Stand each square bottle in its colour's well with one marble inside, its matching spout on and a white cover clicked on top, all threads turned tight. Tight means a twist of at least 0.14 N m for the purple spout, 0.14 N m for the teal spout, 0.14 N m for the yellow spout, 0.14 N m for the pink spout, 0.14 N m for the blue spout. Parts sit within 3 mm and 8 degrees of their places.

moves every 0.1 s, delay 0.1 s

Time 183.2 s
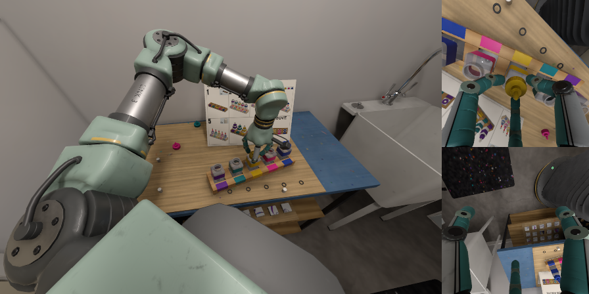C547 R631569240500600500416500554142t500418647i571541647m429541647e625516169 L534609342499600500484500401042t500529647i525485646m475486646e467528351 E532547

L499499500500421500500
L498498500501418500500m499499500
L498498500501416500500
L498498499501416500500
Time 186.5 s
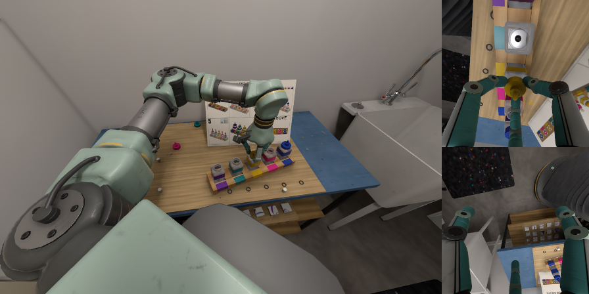C547 R631569240500600500416500554142t500418647i571541647m429541647e625516169 L534608342500600500420500560031t500523646i520488645m478488646e464548354 E532547

L499501499500558499500
L499501500500559499500
L499500500500560500500
L499499499500560500500i481511490m521511489
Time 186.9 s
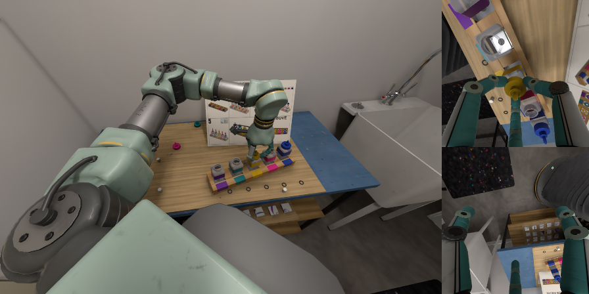C547 R631569240500600500416500554142t500418647i571541647m429541647e625516169 L534609342500600500465500594031t500523646i520488645m478488646e464545354 E532547

L499499499500560500500
L499500499500560499500i482511491
L498500499500560499500t500485493
L498500499500560499500
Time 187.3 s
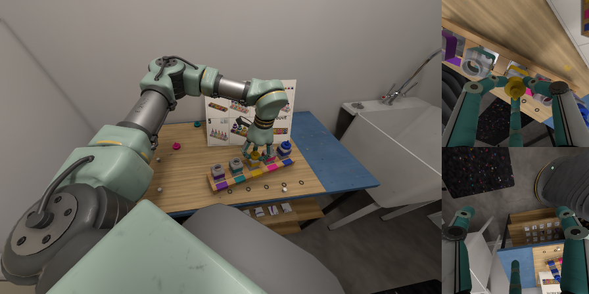C547 R631569240500600500416500554142t500418647i571541647m429541647e625516169 L534609342500600500536500593031t500523646i520488645m479488646e465540353 E532547

L498500500500560500500
L499500500500560500500
L499500500500560500500
L499499500500560500500
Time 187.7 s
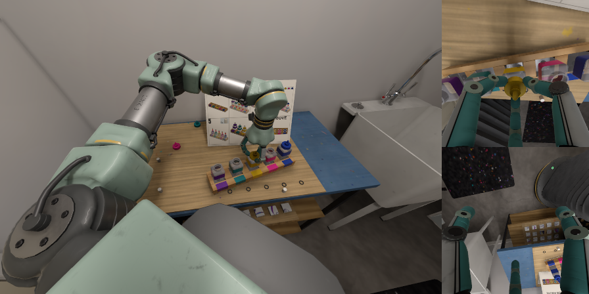C547 R631569240500600500416500554142t500418647i571541647m429541647e625516169 L534609342500600500580500560031t500523646i520488645m479488646e465538353 E532547

L499499499499560500500
L499500499499560500500
L499500499499560499500t500484493i481511490
L499500499500560499500
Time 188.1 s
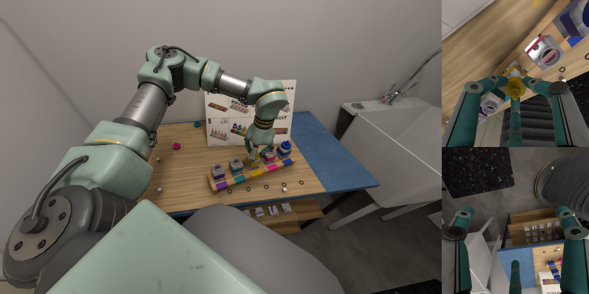C547 R631569240500600500416500554142t500418647i571541647m429541647e625516169 L534609342499600500600501492031t500523646i520488645m479488646e466534352 E532547

L498500500500561499500
L498499499500561500500
L498499500500560500500
L499500500500560500500
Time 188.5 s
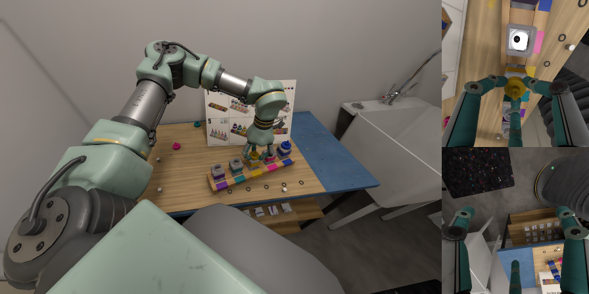C547 R631569240500600500416500554142t500418647i571541647m429541647e625516169 L534609342500600500580500440031t500523646i520488645m479488646e466532352 E532547

L499500500500560499500
L498500499500560499500
L498499499500561500500i485514491m523508489
L498500500500561500500
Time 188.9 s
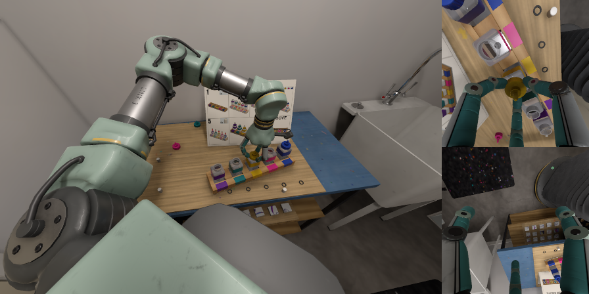C547 R631569240500600500416500554142t500418647i571541647m429541647e625516169 L534609342500600500529500404031t500523646i517485645m476491646e466530351 E532547

L499499500500554500500i488519491m525503490
L499499500500494500500i490523491m525498491
Li492527491m524493493
Li492530490m522490493
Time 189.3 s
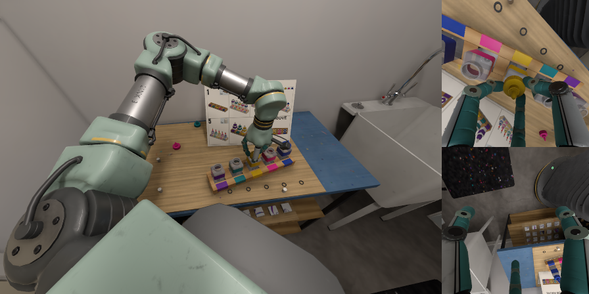C547 R631569240500600500416500554142t500418647i571541647m429541647e625516170 L533609342500600500477500403030t500523646i515479645m479499643e467528351 E532547

hold
Li487528488m519492494
Lt500488495i486522491m514496496
L500499499t500495498i494507498m505499499
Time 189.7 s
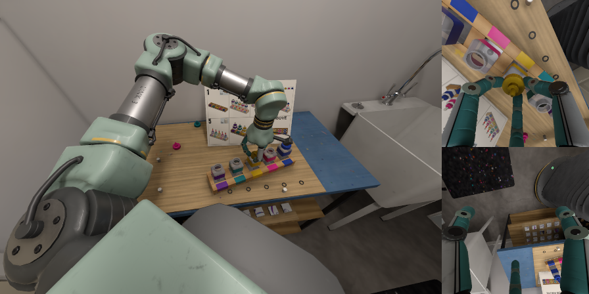C547 R631569240500600500416500554142t500418647i571541647m429541647e625516170 L533609342500600500503500400029t500522646i522483646m483495643e467529351 E532547

Lt500501500i500499500m499500500
L500498499500501500500t500502500i501499500m498499500
L499497499t500503500i503500500m498498500
L499489500t500504500i504499500m497497500
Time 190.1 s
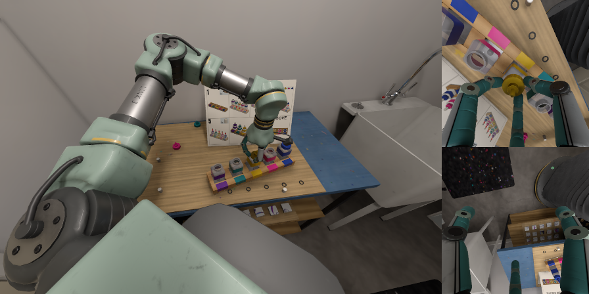C547 R631569240500600500416500554142t500418647i571541647m429541647e625516170 L534609342499600500502500400035t500525646i523480647m479495644e467529351 E532547

L498479500500499500500t500508500i507500500m493492501
L492469502500490500500i506501500m492490502
L484465505500479500500i503502500m494492502
L469465511500463500500t500502501i500502500
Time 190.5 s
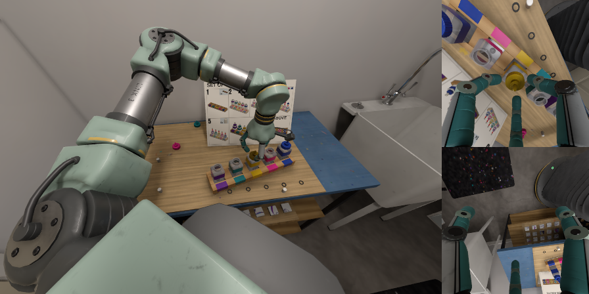C547 R631569240500600500416500554142t500418647i571541647m429541647e625516169 L532602342499600500510500400050t500532646i529481647m472485646e464525350 E532547

L453469517500451500500
L437477524500444500500
L425487528500443500500i500501500
L418498531500447500500
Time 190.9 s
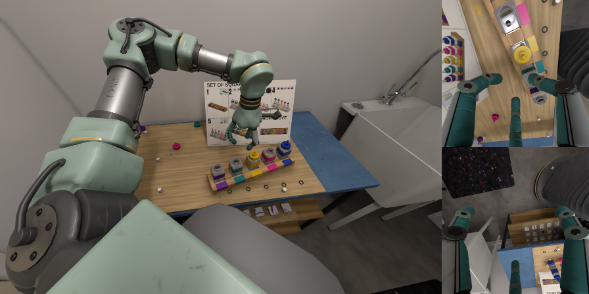C547 R631569240500600500416500554142t500418647i571541647m429541647e625516169 L519594348500600500553500415050t500533647i529483647m471484646e452522349 E532547

L416506531500451500500
L416512531500455500500
L417517530500458501500
L417522530500459501500
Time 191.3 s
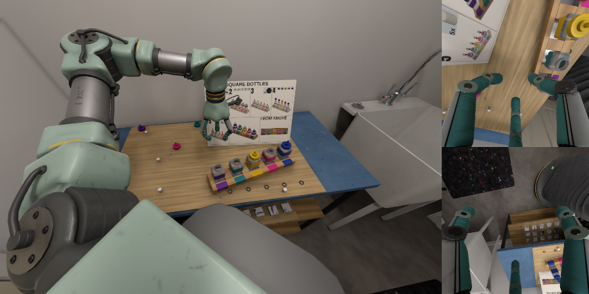C547 R631569240500600500416500554142t500418647i571541647m429541647e626516169 L494596358501600500589499454050t500533647i529483647m471484646e428527346 E532547

L418525530501459501500
L420529530501456501500
L421533529501453501500e453528473
L425538527500449501500
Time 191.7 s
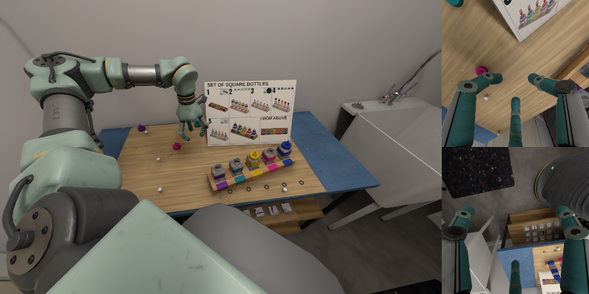C547 R631569240500600500416500554142t500418647i571541647m429541647e626516169 L466605368500600500600500505050t500533647i529483647m471484646e404538336 E532547

L430541525500447500500
L445542519500452500500
L462540513501461501500
L479529507501474501500
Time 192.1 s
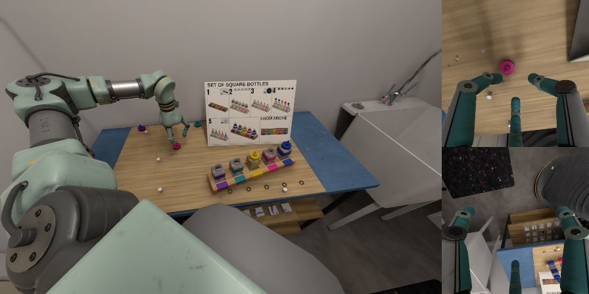C547 R631569240500600500416500554142t500418647i571541647m429541647e626516170 L447618375501600499584500554050t500533647i529483647m471484646e395546329 E532547

hold
hold
hold
hold
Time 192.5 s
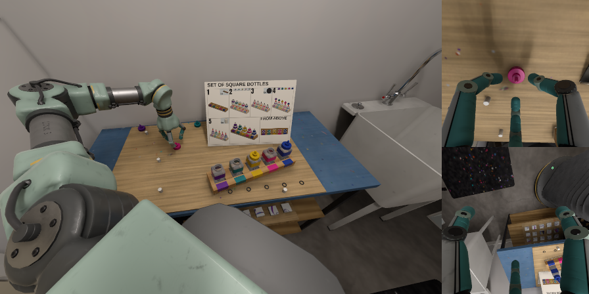C547 R631569240500600500416500554142t500418647i571541647m429541647e626516170 L445623376500600500577500564050t500533647i529483647m471484646e395547329 E532547

hold
L500499499
L500500499
L500506500
L501513502
L501520502
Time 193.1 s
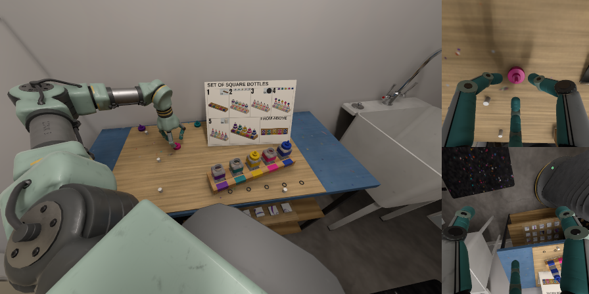C547 R631569240500600500416500554142t500418647i571541647m429541647e626516170 L445623376500600500577500564050t500533647i529483647m471484646e395548329 E532547

L501523501
L500521500
L500516500
L500510499
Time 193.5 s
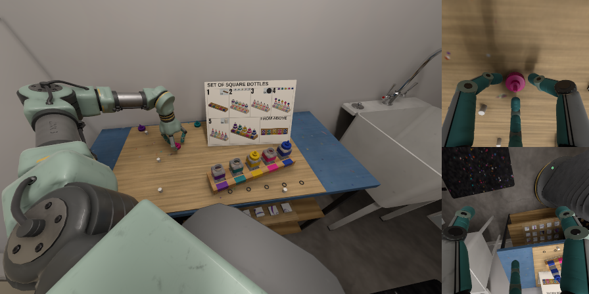C547 R631569240500600500416500554142t500418647i571541647m429541647e626516170 L445631377500600500577500564050t500533647i529483647m471484646e397549331 E532547

L500504499
hold
hold
hold
hold
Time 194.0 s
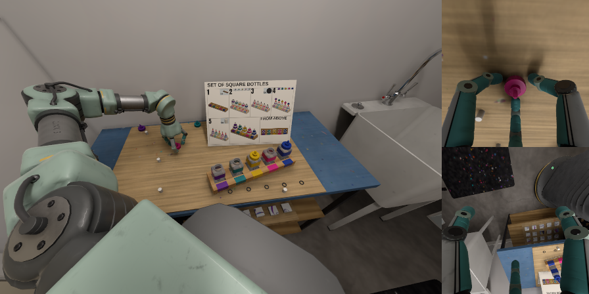C547 R631569240500600500416500554142t500418647i571541647m429541647e626516170 L445633377500600500577500564050t500533647i529483647m471484646e397550331 E532547

L500499498
L501499498t500500499m500499500
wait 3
Lt500498501i497502500m502501501
Lt500490501i491505500m508505501
Lt500498500i495503499m504502499
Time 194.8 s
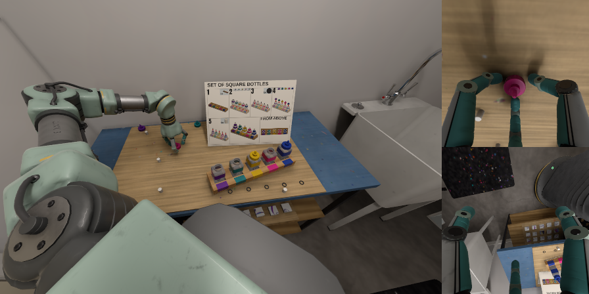C547 R631569240500600500416500554142t500418647i571541647m429541647e626516170 L446633377500600500577500564049t500532646i529484647m472484647e397549331 E532547

Lt500492497i489506496m512507496
Lt500487495i483510493m518511492
Lt500486495i483509493m517510493
Li485508494m514508494
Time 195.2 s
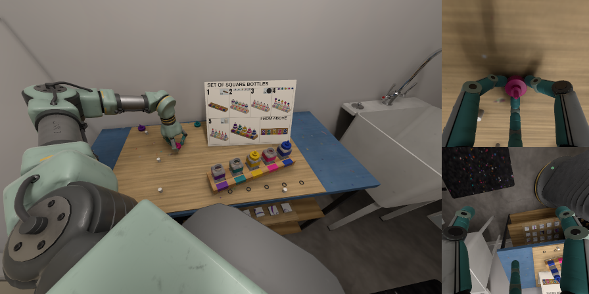C547 R631569240500600500416500554142t500418647i571541647m429541647e626516170 L446633377500600500577500564032t500525645i521488645m480488645e397549331 E532547

hold
L499497499
L499489500
L500480500500499499500
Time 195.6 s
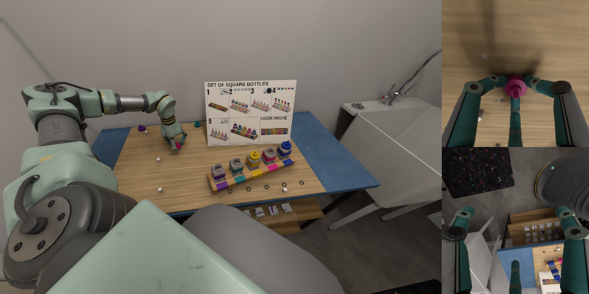C547 R631569240500600500416500554142t500418647i571541647m429541647e626516170 L445632377500600500577500564032t500525645i520488645m480488645e397549331 E532547

L505468498500494499500
L513461495501486499500
L530456490501475498500
L548454485502467497500
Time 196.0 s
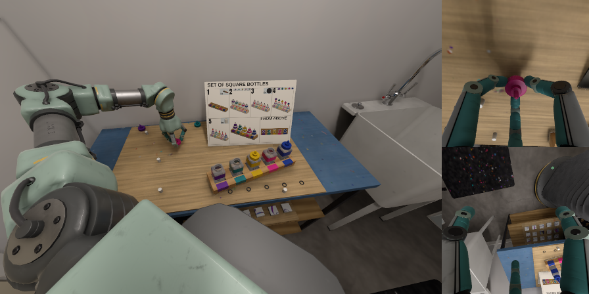C547 R631569240500600500416500554142t500418647i571541647m429541647e626516170 L449622376501600501569499572032t500525645i520488645m480488645e396547330 E532547

L563455481502463496500
L572458479502462496500
L577462478501463496500
L579465477500465496500
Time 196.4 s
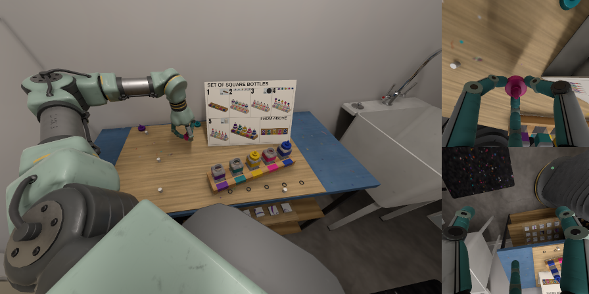C547 R631569240500600500416500554142t500418647i571541647m429541647e626516170 L469609371504600504536494593032t500525645i520488645m480488645e404543337 E532547

L580468476500468495500
L580470475500470495500e559481528
L581473475500471495500
L581475476500471495500
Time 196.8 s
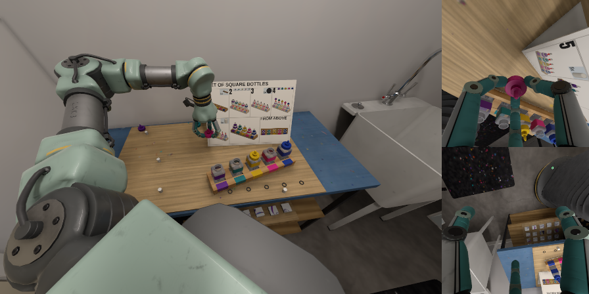C547 R631569240500600500416500554142t500418647i571541647m429541647e626516170 L494600364507600507503493600032t500525645i520488645m480488645e421537345 E532547

L582478476500470495500
L583482475499468494500
L583487475499465494500
L583494474499462493500i486509494
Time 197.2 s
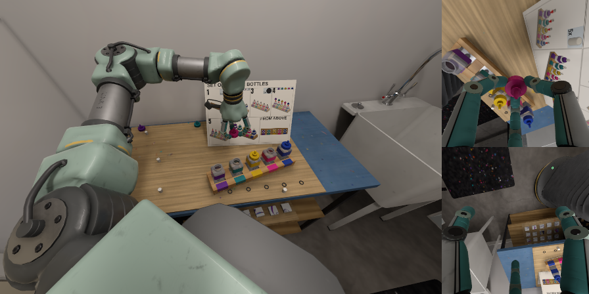C547 R631569240500600500416500554142t500418647i571541647m429541647e625516169 L517594358509599509474494596032t500525645i520488645m480488645e438534350 E532547

L580505474499457491500
L575515475498454490500
L559525480498457490500
L541529486498466492500
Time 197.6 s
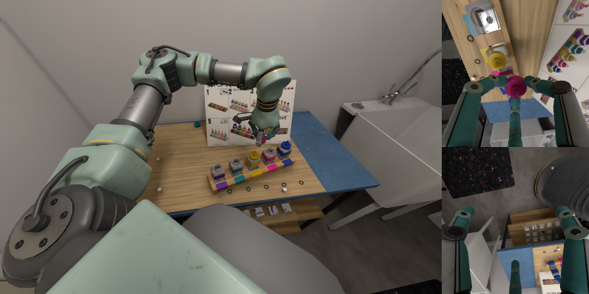C547 R631569240500600500416500554142t500418647i571541647m429541647e625516169 L542596350512598512435499576032t500525646i520489646m480488645e462536353 E532547

L522524492499478494500
hold
hold
hold
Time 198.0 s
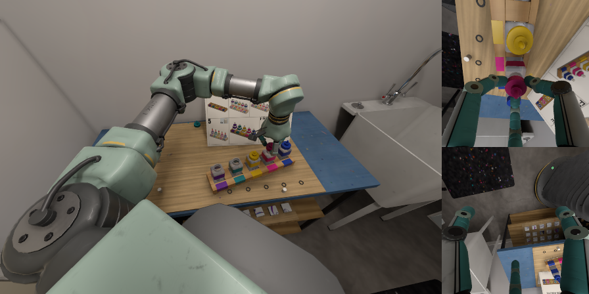C547 R631569240500600500416500554142t500418647i571541647m429541647e625516169 L550603348515598514418504557032t500525646i520489646m480488645e472544353 E532547

hold
hold
hold
hold
L498499500
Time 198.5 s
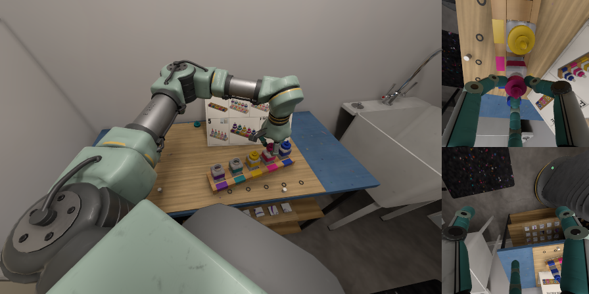C547 R631569240500600500416500554142t500418647i571541647m429541647e625516169 L550603348515598514418504557032t500525646i520489646m480488645e472544353 E532547

L497499500
hold
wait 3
L499501500
L499503500i485508493m513509494
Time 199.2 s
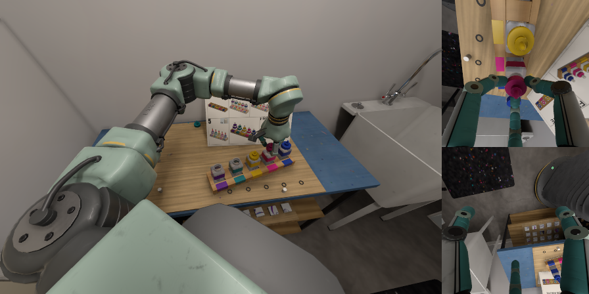C547 R631569240500600500416500554142t500418647i571541647m429541647e625516169 L550603348515598514418504557032t500525646i520489646m480488645e472544353 E532547

L499505500
L499506501499500500500
L499504501
L500502502
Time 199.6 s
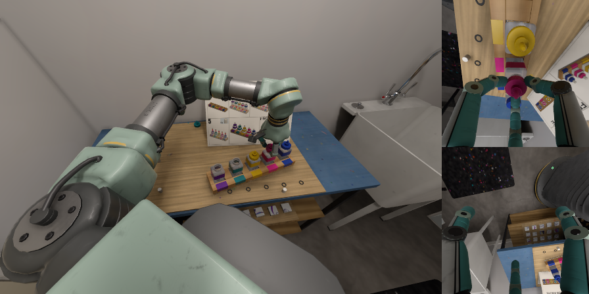C547 R631569240500600500416500554142t500418647i571541647m429541647e625516169 L550605348515598514418504557032t500525646i520488646m479488645e472545353 E532547

L501501502498500502500
L502500502497500504500
L502501503494500507500
L502501502491500510500
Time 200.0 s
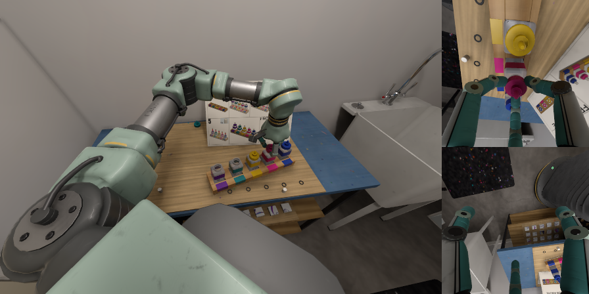C547 R631569240500600500416500554142t500418647i571541647m429541647e625516169 L551606349514598512418504557032t500525646i520488646m479488645e473546353 E532547

L501502502490500511500
L500502501490500510500
L499503500
L499503499
